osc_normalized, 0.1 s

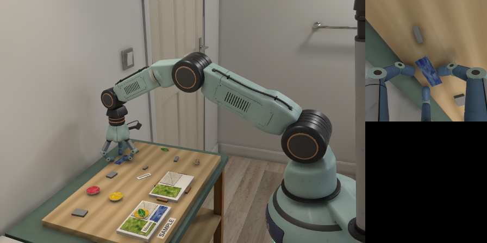R 520 -375 29, 2 0 -100, 0 100 0, 47, tips 0 -32 132, 27 15 133, -28 16 133. Base. Camera 390 850 683, -9 -92 -39, -99 11 -3

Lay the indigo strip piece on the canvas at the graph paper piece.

[0.001, 0.000, -0.016, 0.000, 0.000, 0.000, 0.33, 0.000, 0.000, 0.000, 0.000, 0.000, 0.000, 0.000, 0.000, 0.000, 0.000, 0.000, 0.000]
